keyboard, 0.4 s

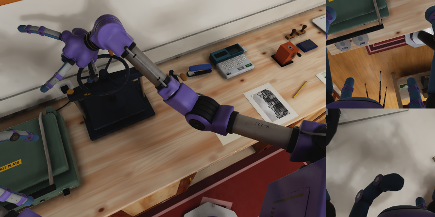R -383 583 552, -84 53 11, -53 -85 7, 195, tips 0 -140 160, 140 0 161, 0 140 161, 26 0 113. L -406 532 130, 2 100 8, 57 -8 81, 195, tips 0 110 179, 110 0 179, 0 -110 179, -110 0 179. Camera 979, 0 86 51, 100 0 0

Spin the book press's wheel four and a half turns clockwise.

R> d34 w77 thumb 0 -5 -4
